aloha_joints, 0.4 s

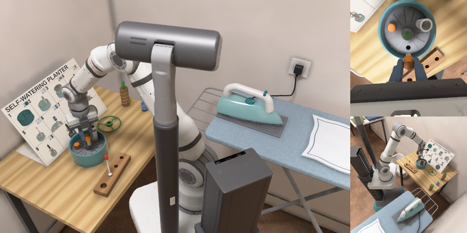R joints -34 29 109 1 44 29, 471 279 154, -3 -1 -100, 8 -100 0, 22. Torso joints 481. Base. Camera -537 329 1107, 68 -29 -67, -40 -91 -1
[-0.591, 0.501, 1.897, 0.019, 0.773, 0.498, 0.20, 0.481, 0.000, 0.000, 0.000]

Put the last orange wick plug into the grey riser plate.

[-0.598, 0.582, 1.915, 0.002, 0.677, 0.517, 0.00, 0.481, 0.000, 0.000, 0.000]
